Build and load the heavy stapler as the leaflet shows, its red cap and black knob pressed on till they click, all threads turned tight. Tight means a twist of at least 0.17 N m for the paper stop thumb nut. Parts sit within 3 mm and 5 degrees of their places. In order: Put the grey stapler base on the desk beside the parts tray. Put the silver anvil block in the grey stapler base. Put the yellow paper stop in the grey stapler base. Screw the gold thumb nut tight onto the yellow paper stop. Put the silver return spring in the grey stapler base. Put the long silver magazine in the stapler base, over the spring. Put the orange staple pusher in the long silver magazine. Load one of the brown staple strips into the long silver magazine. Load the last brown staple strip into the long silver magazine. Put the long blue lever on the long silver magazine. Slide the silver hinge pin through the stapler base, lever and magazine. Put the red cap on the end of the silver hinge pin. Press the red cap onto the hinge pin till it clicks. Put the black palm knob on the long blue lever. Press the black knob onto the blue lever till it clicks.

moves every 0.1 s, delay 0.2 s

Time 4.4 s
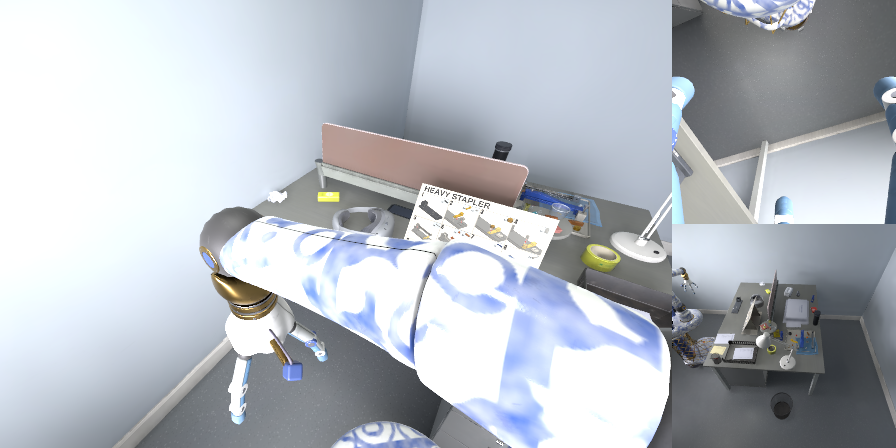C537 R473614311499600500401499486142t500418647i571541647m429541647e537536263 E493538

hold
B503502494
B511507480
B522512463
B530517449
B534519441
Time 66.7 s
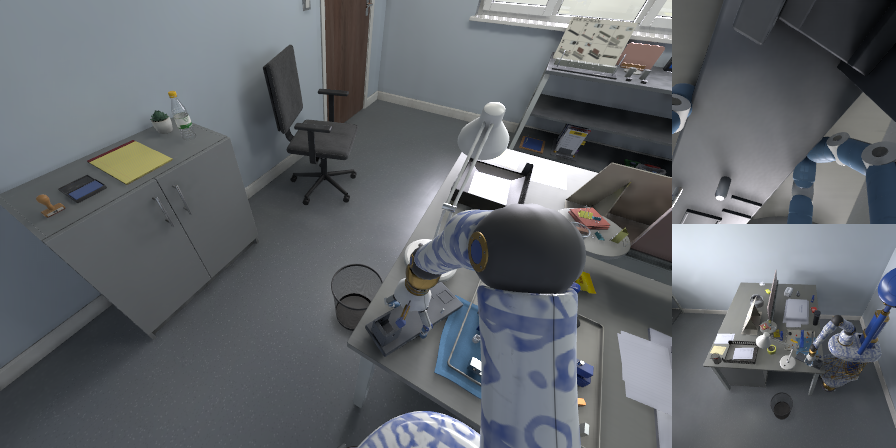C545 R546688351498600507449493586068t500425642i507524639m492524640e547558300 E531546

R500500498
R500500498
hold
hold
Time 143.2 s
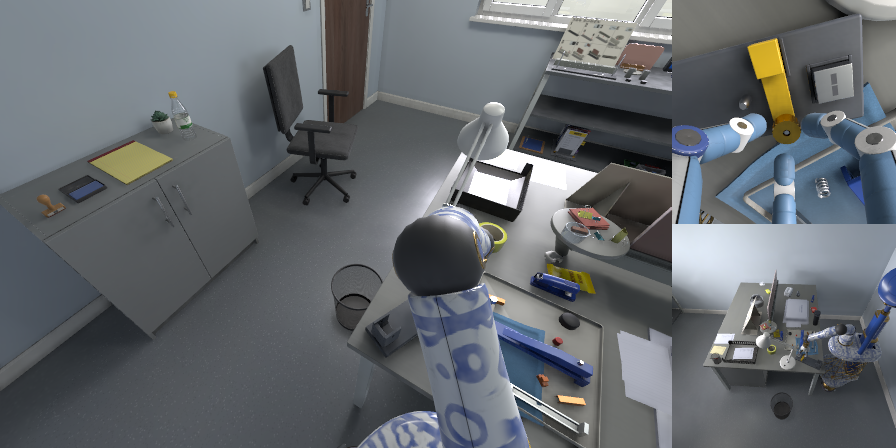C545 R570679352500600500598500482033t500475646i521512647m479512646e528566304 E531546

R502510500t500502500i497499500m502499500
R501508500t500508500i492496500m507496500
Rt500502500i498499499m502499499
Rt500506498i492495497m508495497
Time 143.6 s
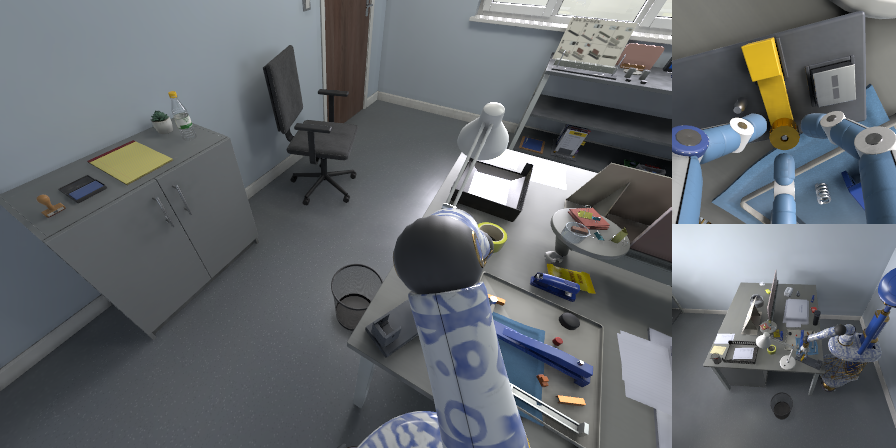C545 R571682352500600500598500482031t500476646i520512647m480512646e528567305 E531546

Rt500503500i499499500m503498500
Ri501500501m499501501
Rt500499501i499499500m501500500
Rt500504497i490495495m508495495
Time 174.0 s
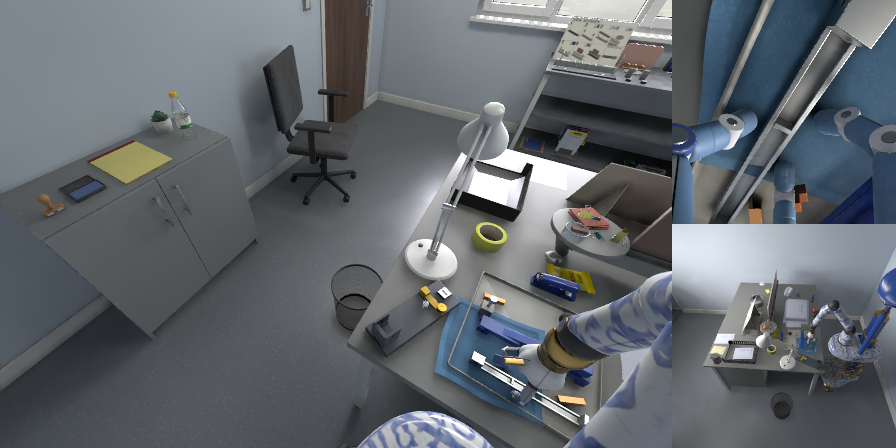C545 R608688308500600500556500583049t500468646i528518646m472516646e584552280 E531546

Ri497497500
Rt500504500i497497500m503498500
Rt500504500i497497500m503498500
Rt500504500i497498500m503498500
Rt500504500i497498500m503498500
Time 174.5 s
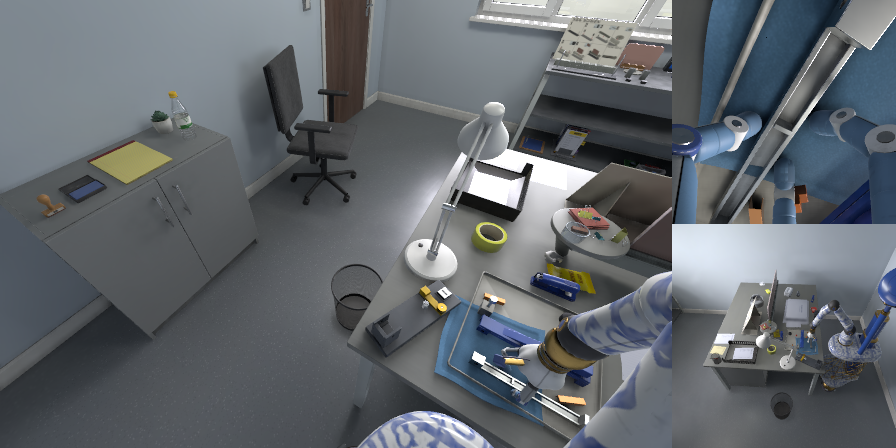C545 R608688308500600500556500583042t500472646i526515646m475515646e584552280 E531546

Rt500504500i497498500m503498500
Rt500504501i497498501m503498501
Rt500502501i497498501m503498501
Rt500499500i497498500m504497500
Ri496497500m505497500
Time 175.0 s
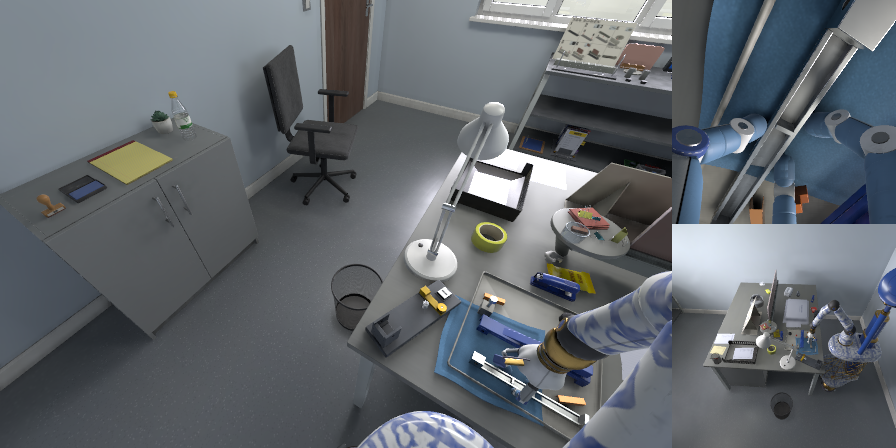C545 R608688308500600500556500583034t500476647i523513646m478513646e584552281 E531546

Ri495497500m505496500
Rm505497500
Ri495498500m505497500
Ri499500500m505496500
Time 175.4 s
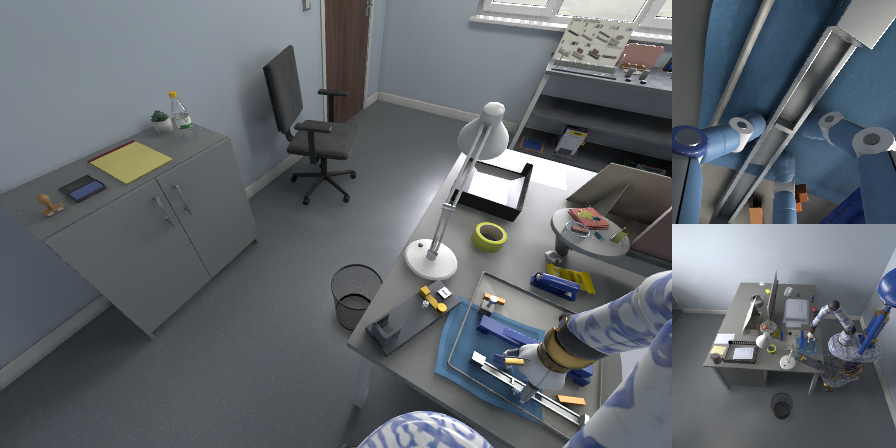C545 R608688308500600500556500583030t500475647i519511647m482511647e583552281 E531546

Rm505496500
Rm505496500
Ri501500500m505496500
Rm506496500
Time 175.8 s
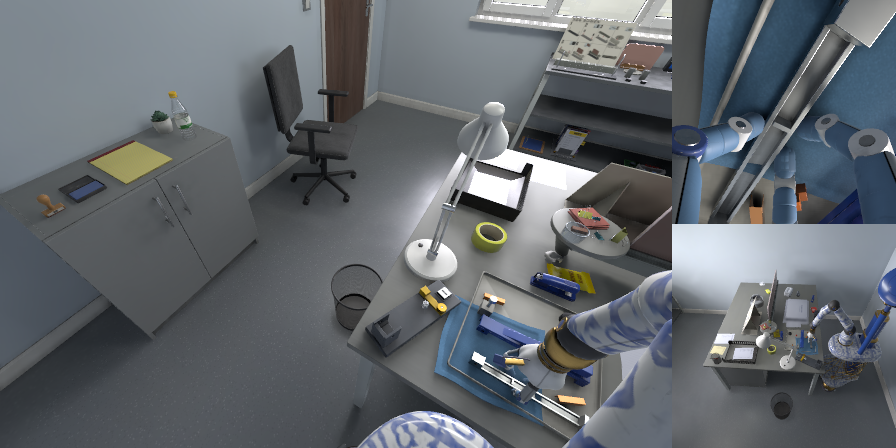C545 R608688308501600500556500583026t500474647i517510647m486509647e583552281 E531546

Rm506496499
Rm506495499
Rm506495499
Rm506495499
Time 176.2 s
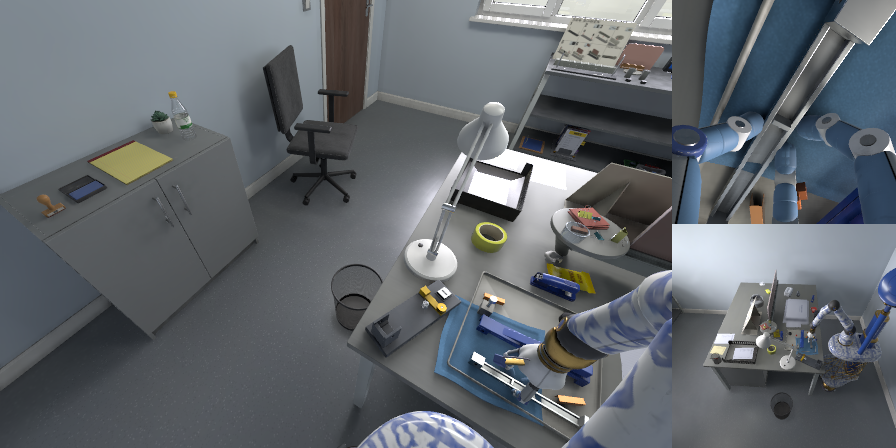C545 R608688308501600500556500583024t500473647i518510647m489508648e583552281 E531546

Rm506495499
Rt500510496i490494495m510492493
Rt500518493i481489489m518487486
Rt500524489i475486484m524483479
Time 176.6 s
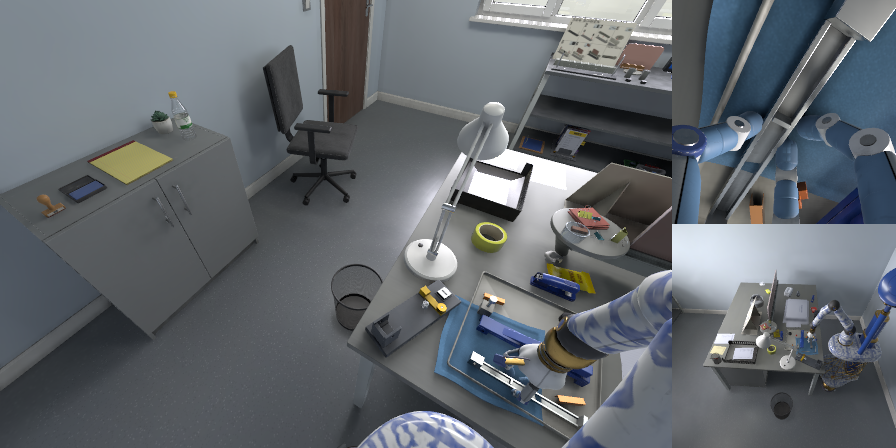C545 R608688308501600500556500583022t500472647i518510647m493507648e583552281 E531546

Ri483489489m520483482
Ri486489491m518483483
Ri484489489m518483484
hold
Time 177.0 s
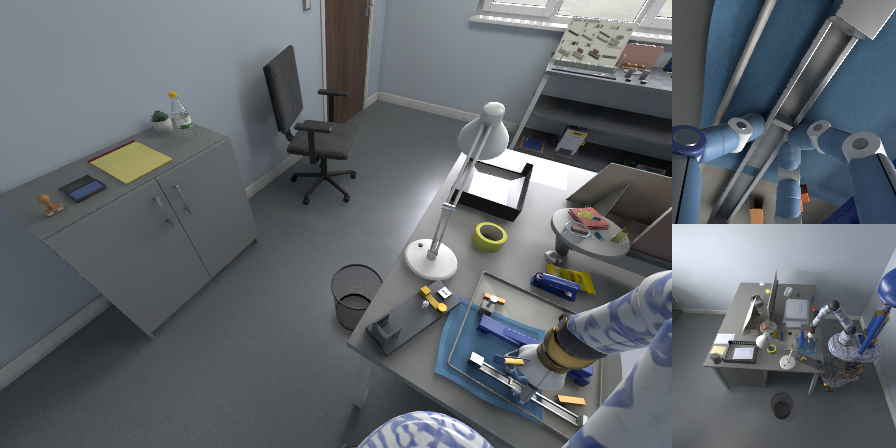C545 R608688308500600500556500583013t500475646i509507643m498507645e584553281 E531546

hold
R500493500
R500484500
R500474500m517482484
R500466500
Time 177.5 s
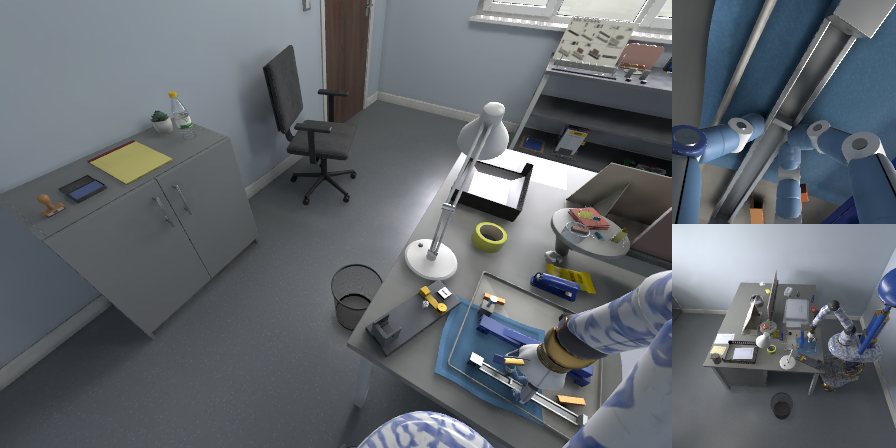C545 R607687308500600500556500583013t500475646i508507643m498507645e583552280 E531546

R499462500
R499464500
R500477500
Rm516481484
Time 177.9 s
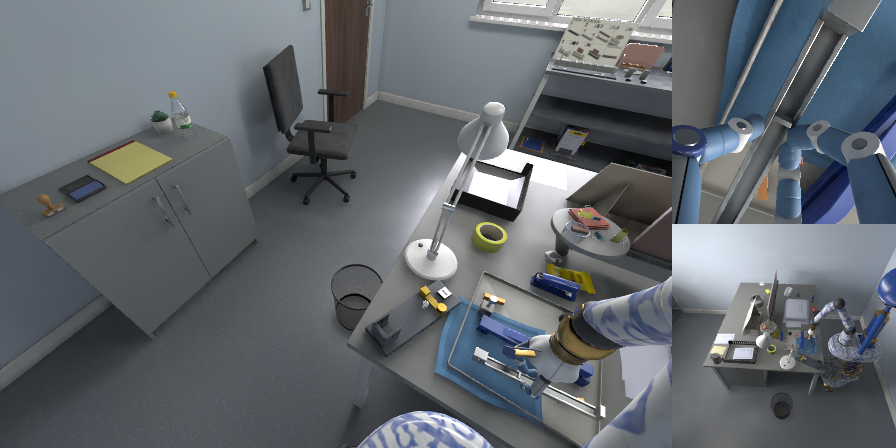C545 R607674308500600500556500583013t500475646i508507643m498507645e576545272 E531546

hold
hold
hold
hold
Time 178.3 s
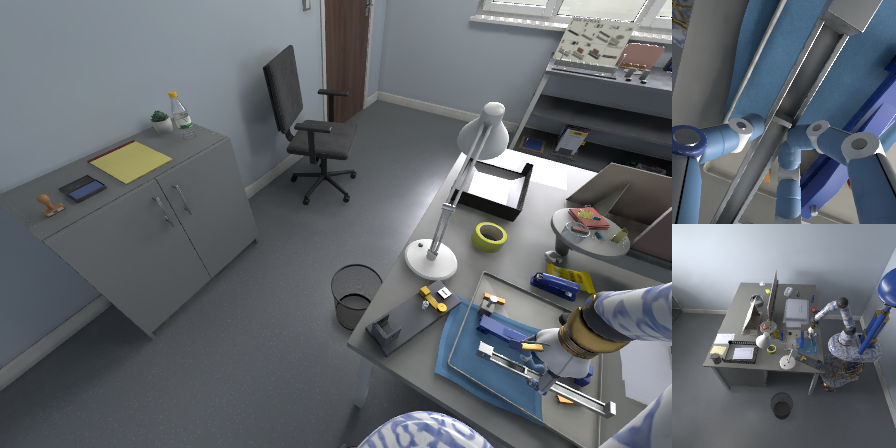C545 R607668308500600500556500583013t500475646i508507643m498507645e573543269 E531546

R500486501
R498474502500499500500
R489470508500493501500m515481485
R479474516499487501500
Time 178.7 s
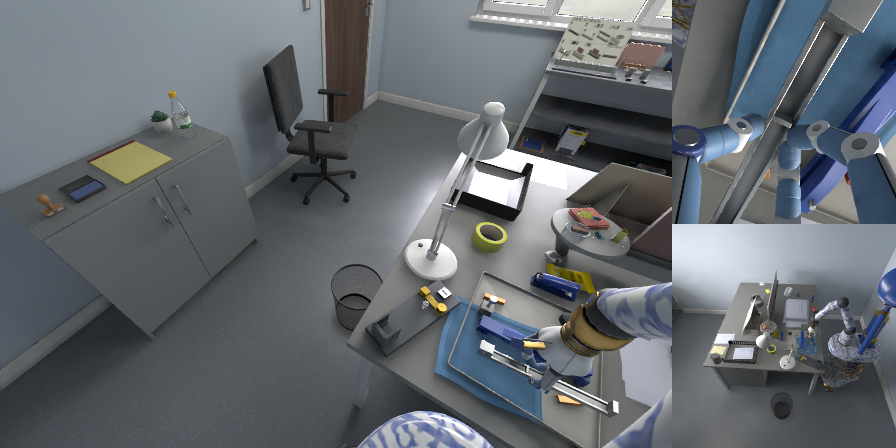C545 R607665308500600500556500583013t500475646i508507643m498506645e572542268 E531546

R470483524499481501500
R463491529499476502500
R460497532499475503500
R459499532499474503500
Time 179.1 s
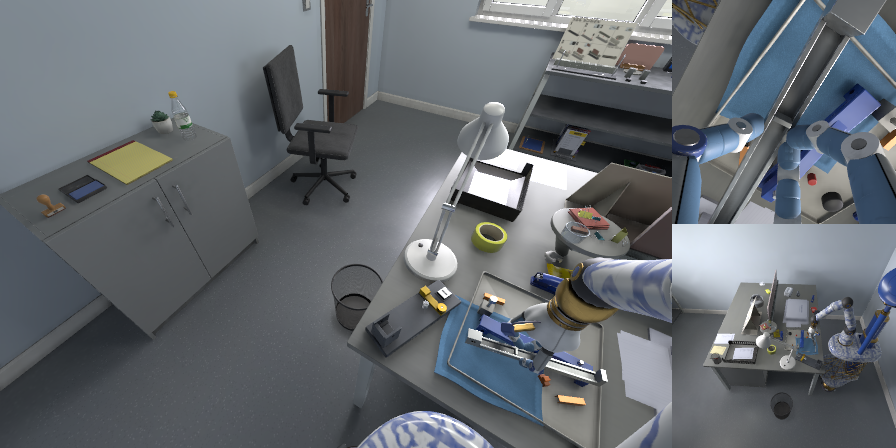C545 R597656316500600499536501593013t500474646i508507643m497506645e566539264 E531546

R459500531499474502500m514480485
R459499532500474502500
R459499532500475503500
R459500532500475504500
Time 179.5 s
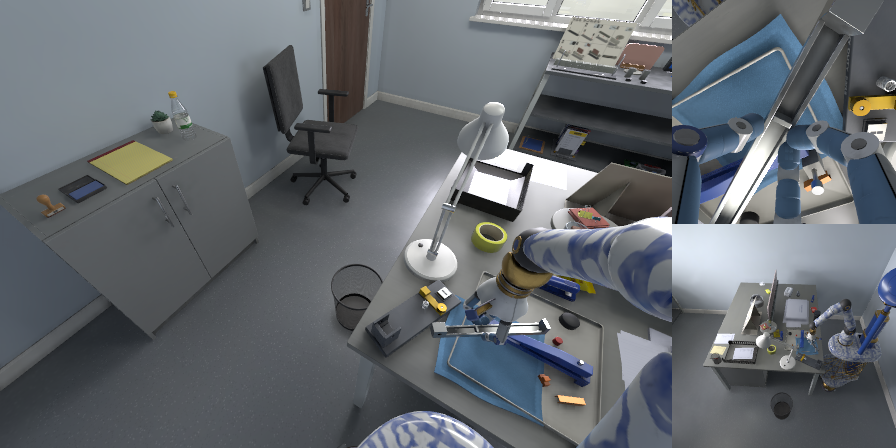C545 R578655329498600496498504600012t500474646i508507643m497506645e564541270 E531546

R460502531500476503500
R462505529500478503500
R468512525501483502500
R475518520501489502500
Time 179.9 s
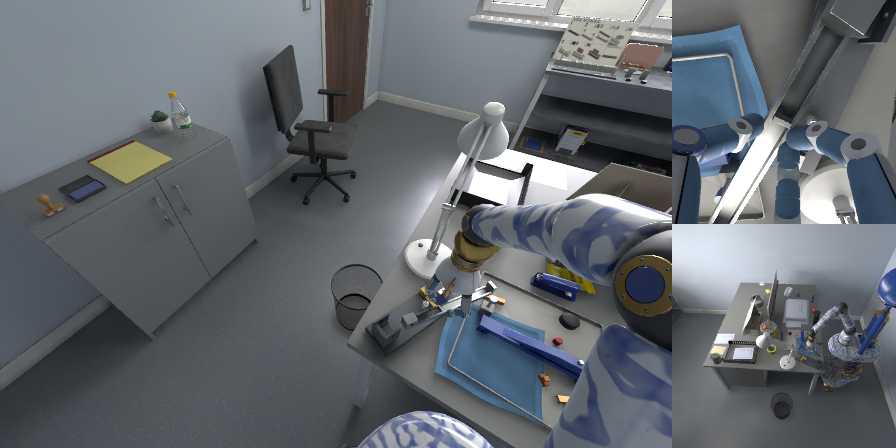C545 R560656343495600494461504592012t500474646i508506643m497506645e563544279 E531546

R483520513501495501500
R489518508
R495510503
R499502501500500500500t501523489m514479486
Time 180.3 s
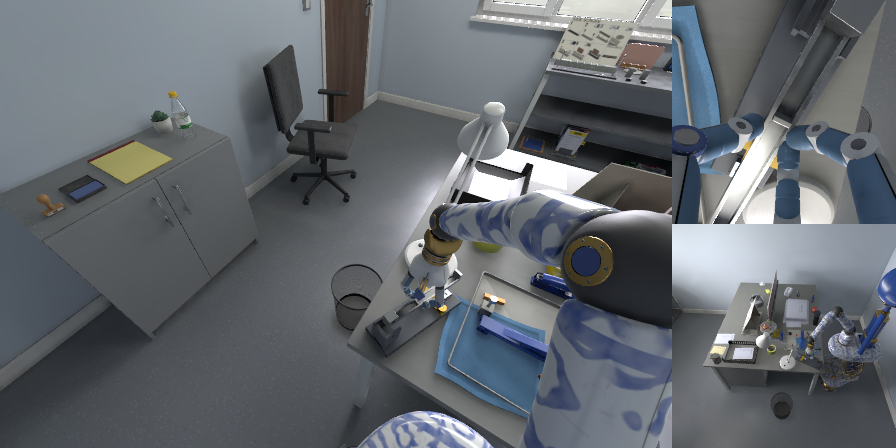C545 R549665350494600494449502586012t500474646i508506643m497506645e562552291 E531546

hold
hold
R501505499500500501500
R501510499499499501500
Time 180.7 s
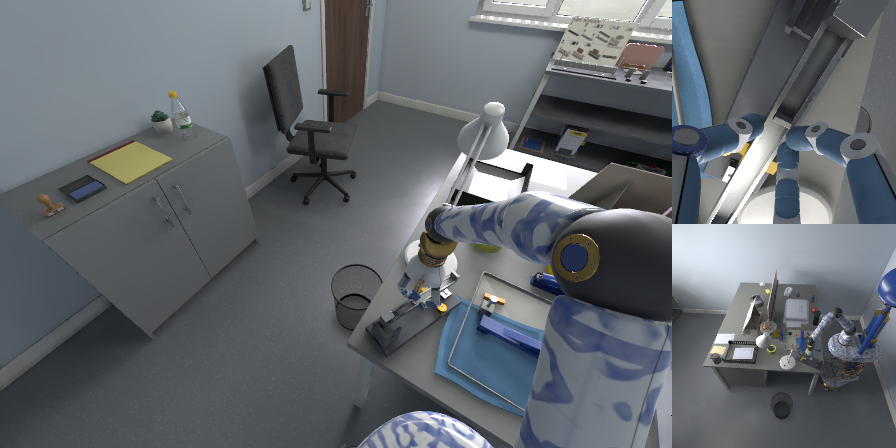C545 R549666351494600494448502586012t500474646i507506642m496506646e562552292 E531546

R501510499m516479484
R500507499
R500503499
hold
